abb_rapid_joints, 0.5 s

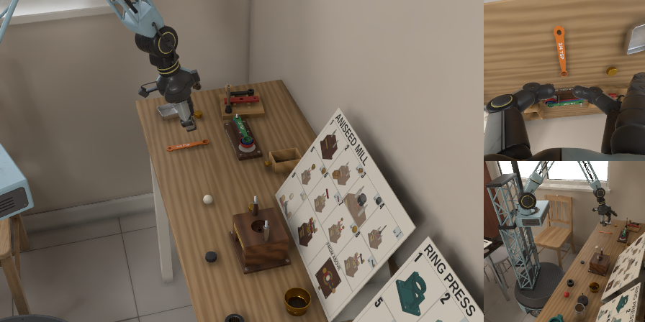R joints -20 35 -13 119 -1 11 -49, 693 62 97, 28 -9 -96, 49 87 6, 29, tips 0 -28 158, 30 121 160, 0 25 160, -30 125 157. Torso joints 570. Camera -75 -1192 1156, 46 61 -64, 80 -59 1
MoveAbsJ [-20.0,35.4,-13.4,119.1,-0.7,11.1,-49.1], vmax, fine, tool0;
g_MoveTo 29.0;
Set_thumb [0.0,-27.8,157.6];
Set_index [30.3,121.5,159.9];
Set_middle [0.0,24.6,160.5];
Set_ring [-30.3,124.7,156.7];
Set_torso [569.7];

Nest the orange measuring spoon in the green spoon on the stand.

MoveAbsJ [-15.0,41.2,-7.8,120.9,-3.8,2.2,-54.2], vmax, fine, tool0;
Set_thumb [0.0,-27.7,157.7];
Set_index [30.3,125.1,156.4];
Set_middle [0.0,23.8,160.4];
Set_ring [-30.3,124.8,157.3];
